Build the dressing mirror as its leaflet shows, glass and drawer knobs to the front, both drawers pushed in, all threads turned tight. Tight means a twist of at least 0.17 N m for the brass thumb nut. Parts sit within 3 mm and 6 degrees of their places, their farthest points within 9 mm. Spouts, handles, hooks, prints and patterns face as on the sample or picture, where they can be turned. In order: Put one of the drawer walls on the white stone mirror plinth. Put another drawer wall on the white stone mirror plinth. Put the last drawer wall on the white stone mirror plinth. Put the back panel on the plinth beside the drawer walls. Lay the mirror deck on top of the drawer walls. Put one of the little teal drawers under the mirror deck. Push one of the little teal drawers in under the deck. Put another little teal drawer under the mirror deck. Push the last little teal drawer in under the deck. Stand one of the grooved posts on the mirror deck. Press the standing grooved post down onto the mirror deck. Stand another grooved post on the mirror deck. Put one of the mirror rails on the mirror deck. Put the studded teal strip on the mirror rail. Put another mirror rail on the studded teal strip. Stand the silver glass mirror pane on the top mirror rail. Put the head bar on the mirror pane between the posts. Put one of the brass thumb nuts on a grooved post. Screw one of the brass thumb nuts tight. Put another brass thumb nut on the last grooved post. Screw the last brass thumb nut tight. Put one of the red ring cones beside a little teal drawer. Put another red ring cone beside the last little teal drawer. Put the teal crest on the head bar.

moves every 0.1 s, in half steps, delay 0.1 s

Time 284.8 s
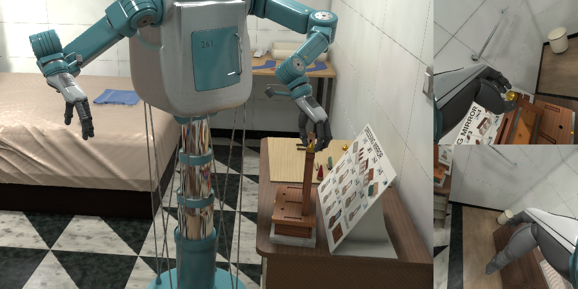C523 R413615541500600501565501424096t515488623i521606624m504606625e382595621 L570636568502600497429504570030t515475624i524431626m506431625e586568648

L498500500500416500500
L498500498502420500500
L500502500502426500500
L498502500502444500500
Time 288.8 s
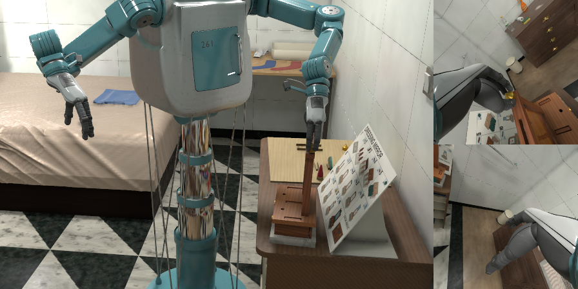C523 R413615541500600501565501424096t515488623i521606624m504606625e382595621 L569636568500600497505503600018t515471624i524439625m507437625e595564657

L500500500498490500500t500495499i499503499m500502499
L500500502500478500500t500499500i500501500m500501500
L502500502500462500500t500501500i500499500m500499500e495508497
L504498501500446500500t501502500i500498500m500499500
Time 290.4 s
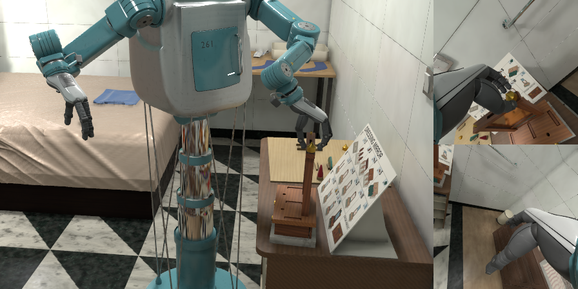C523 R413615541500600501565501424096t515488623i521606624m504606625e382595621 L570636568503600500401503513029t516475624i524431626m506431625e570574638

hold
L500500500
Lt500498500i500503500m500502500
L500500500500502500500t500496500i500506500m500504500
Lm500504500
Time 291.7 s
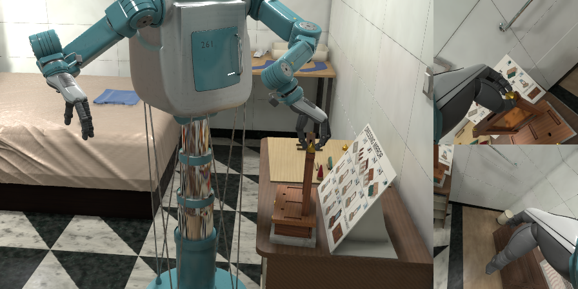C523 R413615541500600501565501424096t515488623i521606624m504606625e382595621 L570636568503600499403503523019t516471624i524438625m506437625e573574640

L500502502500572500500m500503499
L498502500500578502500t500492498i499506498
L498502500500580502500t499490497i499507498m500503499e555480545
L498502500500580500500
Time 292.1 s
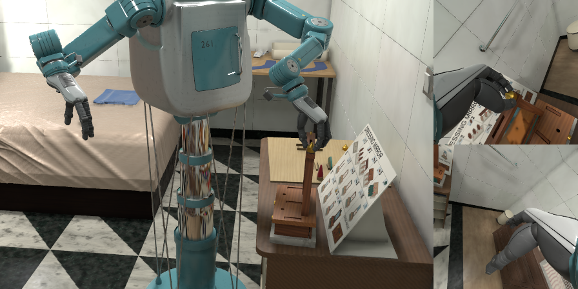C523 R413615541500600501565501424096t515488623i521606624m504606625e382595621 L570636568503600498426503567018t516471624i524438625m506437624e585572648

L500502500500580500500
L500500500500578502500t500491498e531478530
L502500500498570502500
L502502500498560502500
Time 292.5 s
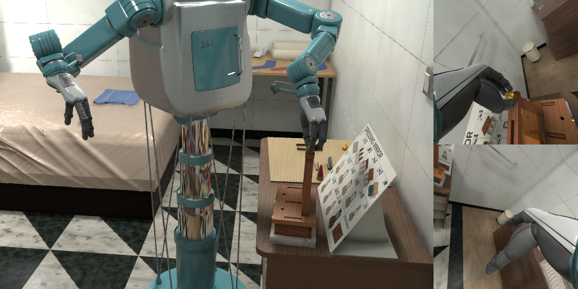C523 R413615541500600501565500424096t515488623i521606624m504606625e382595621 L569636568501600497475503597018t515471624i524438625m506437624e593567656

L500502500500546500500e507474503
L502500500500532500500
L502500500500516500500
hold
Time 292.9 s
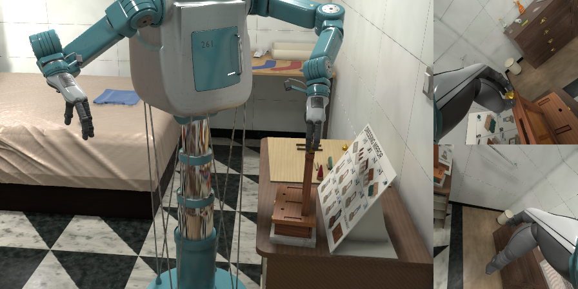C523 R413615541500600501565501424096t515488623i521606624m504606625e382595621 L569636568499600496511504599018t515471624i524439625m506437624e595562657

hold
L500502500500490500500t501493499i499505499
L500500500500476500500t500498500i500502500m500501500
L502500502502460500500t500501500i500499500m500499500
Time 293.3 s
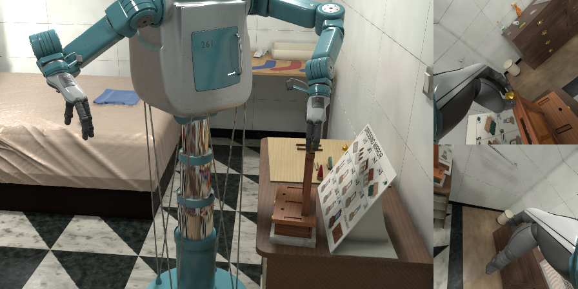C523 R413615541500600501565501424096t515488623i521606624m504606625e382595621 L569636568499600496509504599018t515471624i524439625m506437624e595562657

L503500503500446500500i500498500m500499500
L502500502500434500500t501502500i500498500m500498500
L502498500500424500500t501503500i500498500m500498500e474522475
L500498498500418498500t500503500i500497500m500497500
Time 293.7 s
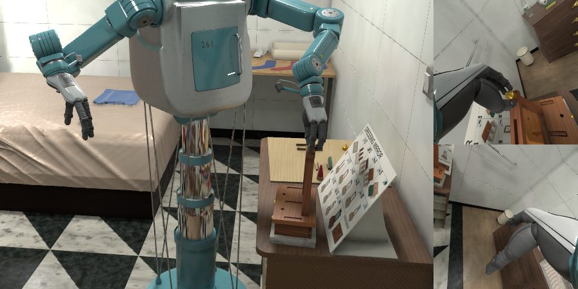C523 R413615541500600501565501424096t515488623i521606624m504606625e382595621 L570636568500600497473503596022t515472624i525436626m506435625e593567657

L498500498500416498500i499497499m500498500
L498502500500416500500i499496500e446518450
L498500500500416500500m500499500
L500500500500420500500m500498500
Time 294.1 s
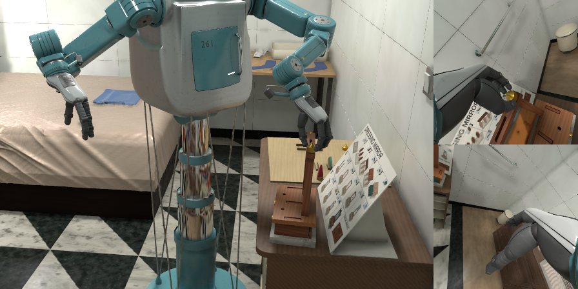C523 R413615541500600501565501424096t515488623i521606624m504606625e382595621 L570636568502600498423503563027t515475624i524432625m506433625e584571648

L498500500502426500500
L498500500502444500500
L498500498500464498500
L500502500500482498500
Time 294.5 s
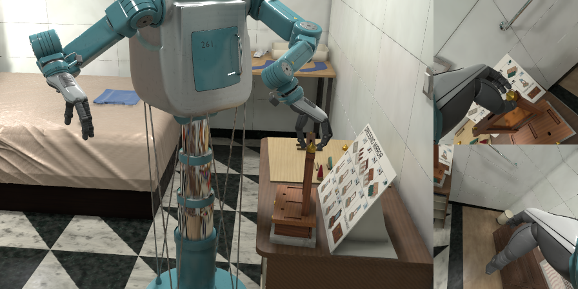C523 R413615541500600501565501424096t515488623i521606624m504606625e382595621 L570636568503600499401503516029t515475624i524431626m506431625e571574639

hold
hold
hold
L502498500500502500500t500496500i500506499m500504500
L502498498500504500500
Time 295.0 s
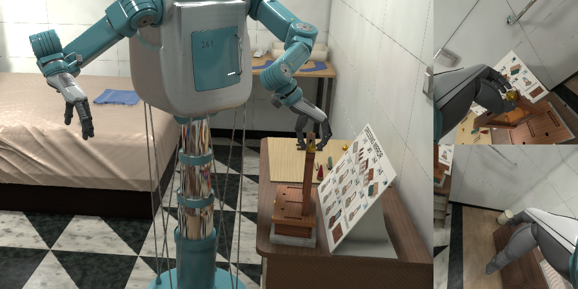C523 R413615541500600501565501424096t515488623i521606624m504606625e382595621 L570636568503600500400503508029t515475624i524431626m506431625e569575638

L502500498t500496501i500506500m500504501
L502502500500504500500t500501500i500504500m500504500
L500500500500504500500i500504500m500504500
L500500500500506500500t500496499i500501500m500501500e509492502
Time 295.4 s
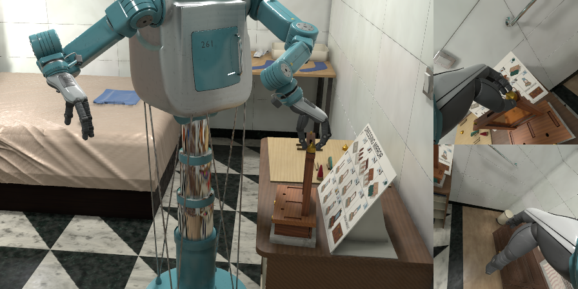C523 R413615541500600501565501424096t515488623i521606624m504606625e382595621 L570636568503600499401503511021t515473625i524437625m506436625e570574638

L500502500500514500500t501490498i499501499m500501499
L500502500500524500500t501492498m500500499e522506516
L500502502500542500500t500494499m500501499
L500502500500560500500i500504499m500502499
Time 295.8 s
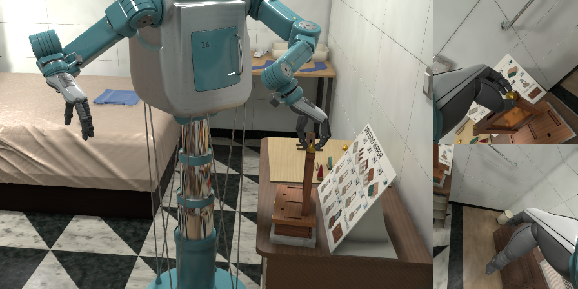C523 R413615541500600501565500424096t515488623i521606624m504606625e382595621 L570636568504600499402504521019t516471624i524436625m506437625e572574640

L500502500500572500500t499494499m500503499
L500502500500578502500t499492498i499505499
L498502500500578502500t500491498i499505499m500504499
L498502500500578500500t500490498i499506499
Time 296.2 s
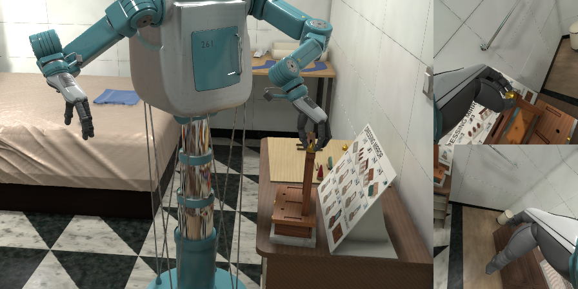C523 R413615541500600501565500424096t515488623i521606624m504606625e382595621 L570636568503600498424503565019t515470624i524437625m506437625e584573649

L498502500500580500500e541480540
L500502500500578500500i499506498
L502502500500572502500
L502502500500562502500
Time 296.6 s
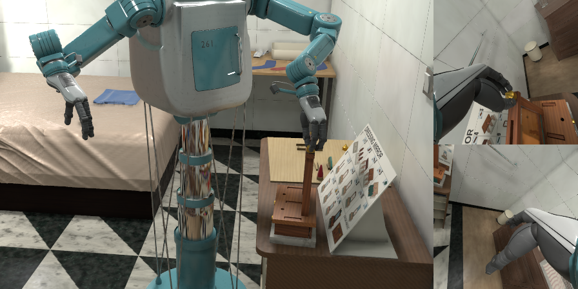C523 R413615541500600501565500424096t515488623i521606624m504606625e382595621 L569636568501600497472503596018t515470624i524437626m506437625e593569657

L502502500500546500500
L502502500500530500500e504482499
L500502500500516500500
hold
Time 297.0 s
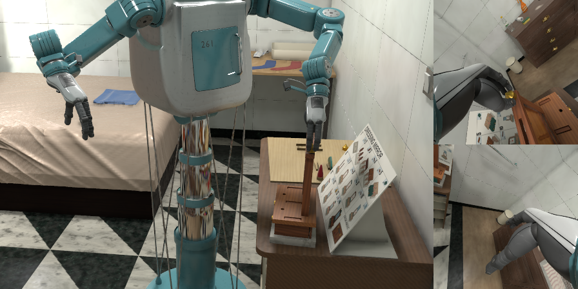C523 R413615541500600501565500424096t515488623i521606624m504606625e382595621 L570636568500600497507503600018t515470624i524437625m506437625e595565658

hold
hold
L500500500500488500500t500495498i500503499m500502499
L502500500500474500500t499500500i500501500m500501500
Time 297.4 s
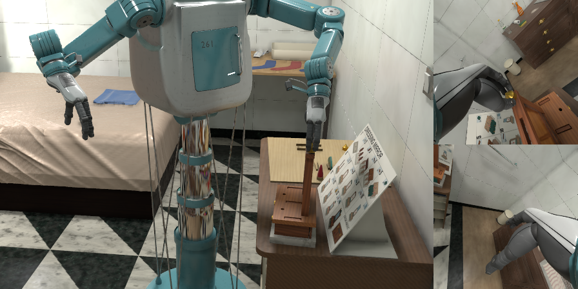C523 R413615541500600501565501424096t515488623i521606624m504606625e382595621 L569636568500600497509503599018t515470624i524437625m506437625e595565658

L502500500500456500500t500501500i500499500m500499500
L502500500500438500500t501501500i500498500m500498500
L502500498500424500500t501502500i500497500m500498500e477522478
L500498498500416500500t501503500i500497500m500497500
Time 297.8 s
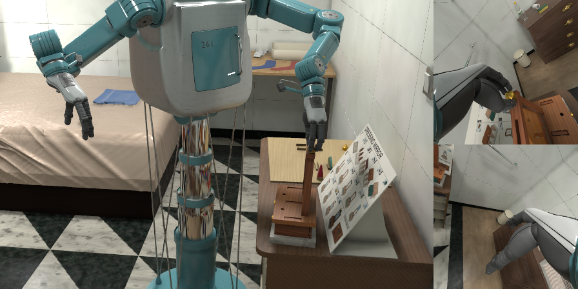C523 R413615541500600501565501424096t515488623i521606624m504606625e382595621 L570636568500600497479503598021t515472624i524436625m506435625e594568658

L499498496500414500500t500504500i500496500m500497500
L498500498500412500500
L498500498500412498500e435514445
L498500500500412498500m500499500
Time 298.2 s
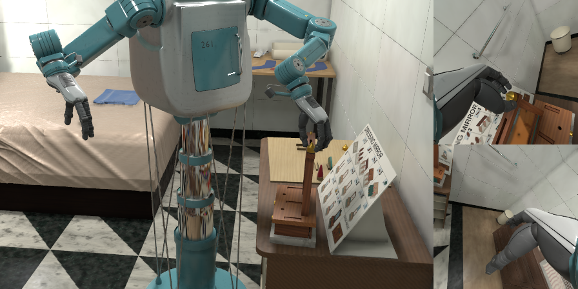C523 R413615541500600501565501424096t515488623i521606624m504606625e382595621 L570636568502600498426503567029t515476624i524431625m506432625e585573649

L500500500502414500500
L498502500502420500500
L498500498500440500500
L498500500500462500500
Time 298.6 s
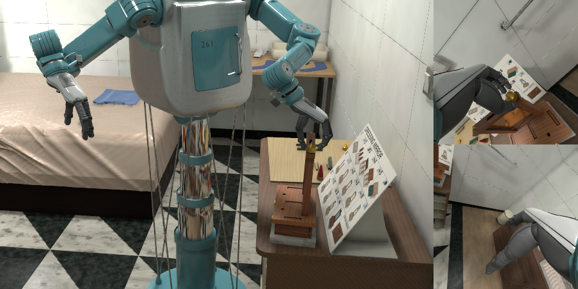C523 R413615541500600501565501424096t515488623i521606624m504606625e382595621 L570636568503600500400503506030t515476624i524431625m506431625e566576637

L500500502500482500500
L500500500
hold
hold
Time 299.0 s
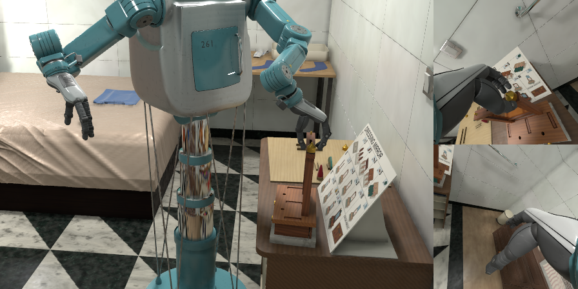C523 R414615541500600501565501424096t515488623i521606624m504606625e382595621 L570636568503600500400503493030t515476624i524431625m506431625e563576635

L500500500t500494500i499505500m500504500
L502500502500502500500
Li500505500m500505500
L502500502500504500500t500500499i500505500m500505500
Lt500499500i500502500m500502500
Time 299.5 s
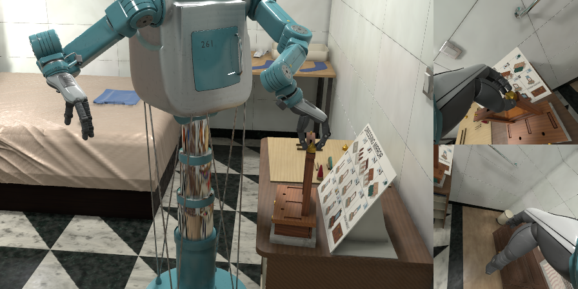C523 R413615541500600501565501424096t515488623i521606624m504606625e382595621 L570636568503600500400503495021t515472625i524436626m506436625e564576636

L500500500500508500500t500495499
L498502500500516500500t501489498i499502499m500501499e517496504
L498502500500528500500t501487496i499504498m500503498
L500502500500552500500t500489497
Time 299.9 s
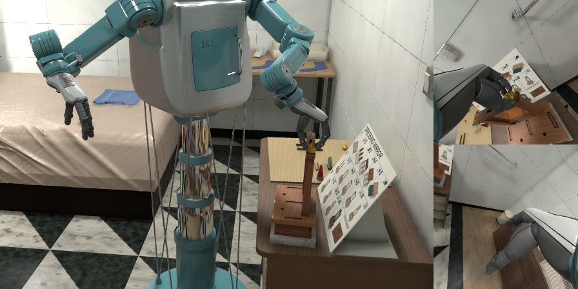C523 R413615541500600501565501424096t515488623i521606624m504606625e382595621 L570636568503600500400503501019t516471624i524436626m506437625e566576637

L500502500500572500500i499507498m500505498
L500502502500582500500e576484549
L498502500500588500500
L498502500500590500500
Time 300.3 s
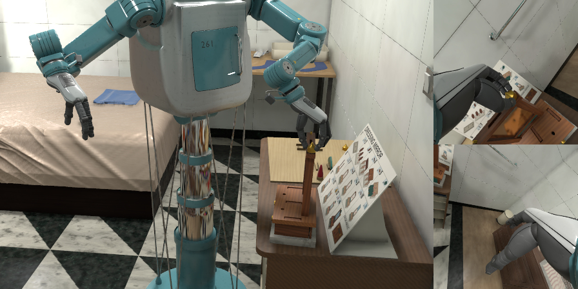C523 R413615541500600501565500424096t515488623i521606624m504606625e382595621 L570636568503600498412504546018t516469624i524436625m506437625e579574645

L498502500500588502500
L500502500500588502500e546480543
L500502500500586500500
L502502500500578500500
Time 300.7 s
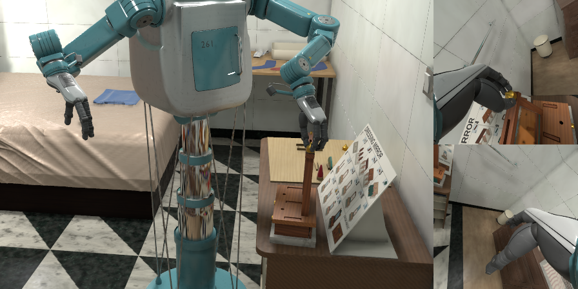C523 R413615541500600501565500424096t515488623i521606624m504606625e382595621 L569637568502600497458503591018t516469624i524436625m506437625e591570655

L502502500500570502500e517470511
L502502500500560502500
L502500500500550500500
L502500498498544500500
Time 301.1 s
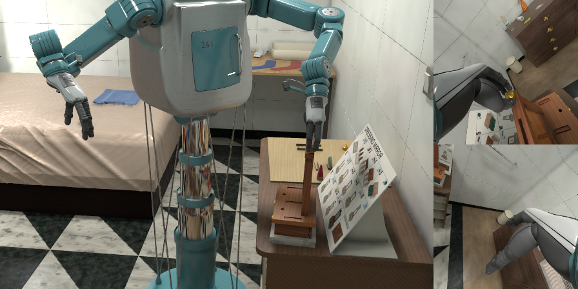C523 R413615541500600501565500424096t515488623i521606624m504606625e382595621 L569637568499600497509503600018t516469624i524437625m506437625e595565658

L502500498498542500500
L500500500500540500500
L500502500500540500500
L500502500500542500500
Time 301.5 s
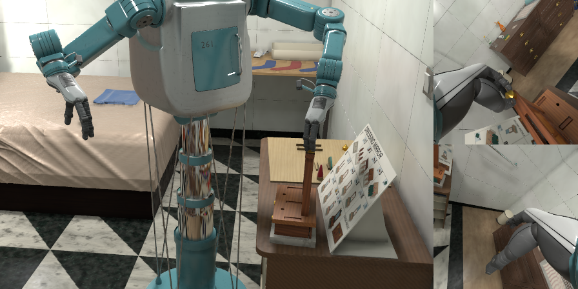C523 R413615541500600501565501424096t515488623i521606624m504606625e382595621 L570636568498600497538504592018t516470624i524437625m506437625e594566658

L500500500500546500500
L500502500500550498500
L500502500500554498500t498490498
L500500500500546500500
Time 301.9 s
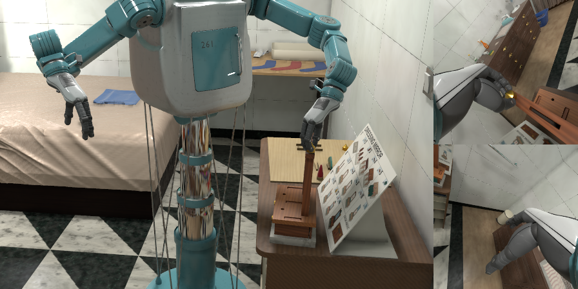C523 R413615541500600501565501424096t515488623i521606624m504606625e382595621 L570637568497600497566504575018t516470624i524437625m506437625e590572654

L500500500500534500500
L500502500500520498500
hold
hold
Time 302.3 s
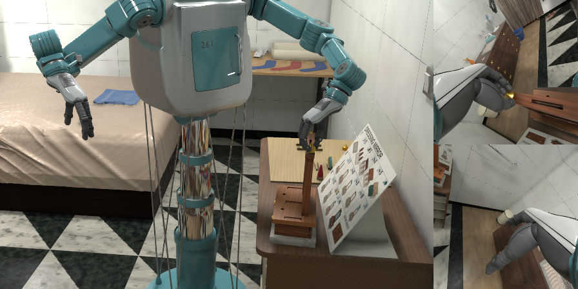C523 R413615541500600501565501424096t515488623i521606624m504606625e382595621 L569637568497600498583504555018t514470624i523437625m506437625e583573647

hold
L502500498500488500500t500495498i500503499m500502499
L502500498500476500500t500499500i500500501m500501500e525494523
L502500500500462500500t500501500i500499500m500499500
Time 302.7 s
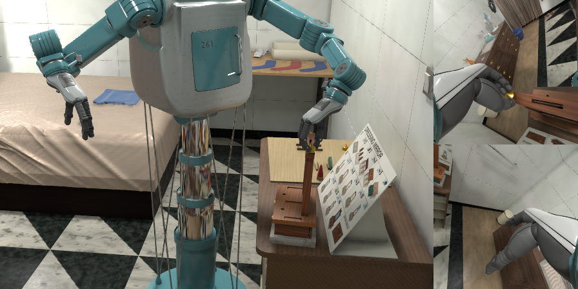C523 R413615541500600501565501424096t515488623i521606624m504606625e382595621 L570636568497600498582503557018t514470624i524437625m506436625e584573648

L504500499500452500500t500502500i500498500m500498500
L502500500500448500500t501502500i500498499m500498500
L500498500498452502500t501503500i500497500m500497500
L500498500498456502500t500503500i499496500e522468516
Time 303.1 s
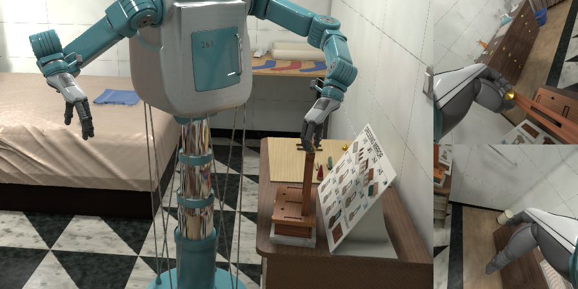C523 R413615541500600501565501424096t515488623i521606624m504606625e382595621 L570636568499600498556503583023t514473624i524434625m506434625e592569656

L498500502500460502500t500503500i500497500m500498500
L498498500500462500500t501502500m500498500
L498500500500464500500
L500500500500464500500
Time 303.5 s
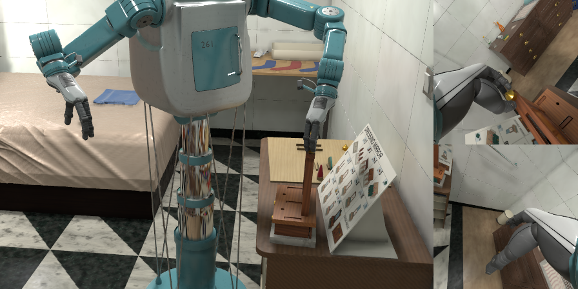C523 R413615541500600501565501424096t515488623i521606624m504606625e382595621 L570636568499600497533503594029t514475624i524431625m506432625e594564657

L500500500500462502500
L498500500500458502500
L500500500500452500500
L500500498500444500500
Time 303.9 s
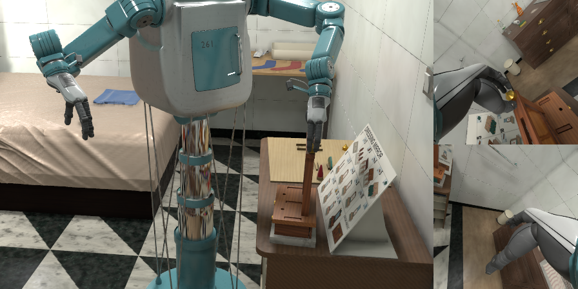C523 R413615541500600501565501424096t515488623i521606624m504606625e382595621 L570636568499600497506503600030t515476624i524431625m506431625e595561657

L500500498500434500500e485520487
L500498498500426500500
L500500498500420500500
L498500498500416500500e453520455
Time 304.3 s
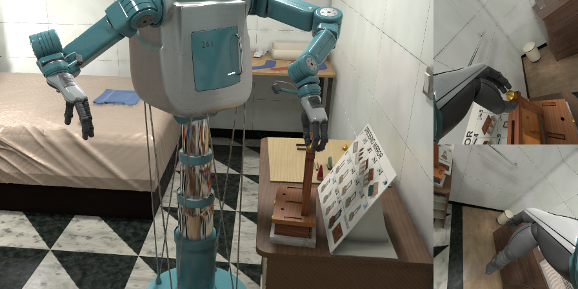C523 R413615541500600501565501424096t515488623i521606624m504606625e382595621 L570636568501600497461503592030t515476624i524431625m506431625e592566654

L498500500500416500500
L500500500500416498500
L500502498502416500500
L500500498502420500500
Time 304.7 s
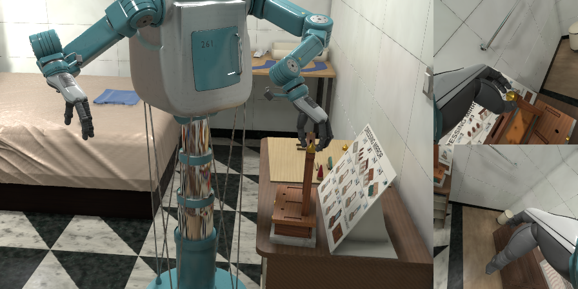C523 R413615541500600501565501424096t515488623i521606624m504606625e382595621 L570636568503600498411503546030t515476624i524431625m506431625e577572642

L498500500500426500500
L498502502500444500500
L500502500502466498500
L500500500502484498500
